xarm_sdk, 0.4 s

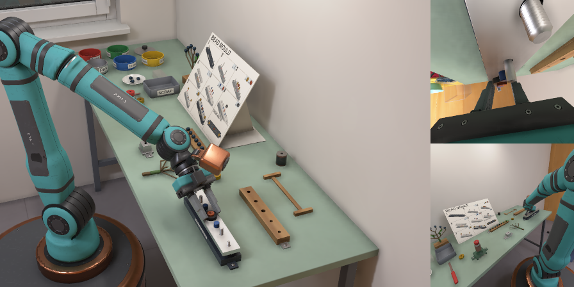R 451 -363 62, 30 -74 -60, 93 38 0, 35. Camera 130 -1571 1050, 23 82 -52, 97 -26 1
arm.set_servo_cartesian([450.9, -362.5, 61.9, 180.0, 52.9, 112.2])
arm.set_gripper_position(267)

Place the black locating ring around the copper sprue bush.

arm.set_servo_cartesian([451.2, -362.0, 61.7, 179.9, 52.8, 112.2])
arm.set_gripper_position(383)
